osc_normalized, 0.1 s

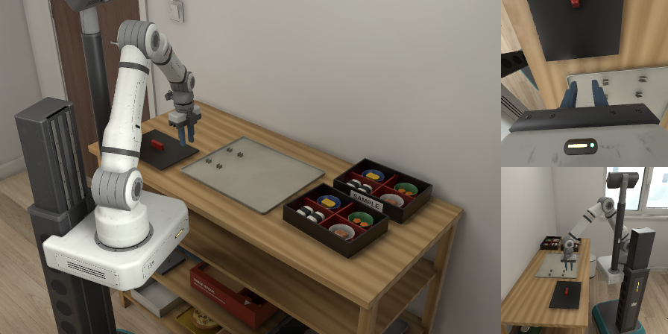R -11 498 103, 2 0 -100, 32 95 0, 28. Base. Camera 911 -1049 1073, -34 78 -52, 92 40 0

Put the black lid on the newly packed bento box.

[-0.167, 0.054, -0.002, 0.000, 0.000, 0.000, 0.49, 0.000, 0.000, 0.000]
